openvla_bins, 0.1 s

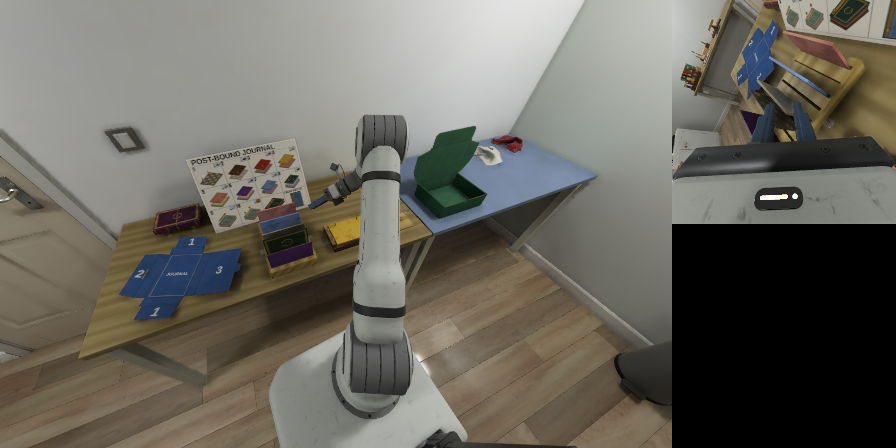R -88 -70 867, -85 48 23, 21 -10 97, 23. Base. Camera 758, 0 -69 -72

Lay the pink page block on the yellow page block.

117 124 132 142 128 103 54 128 128 128
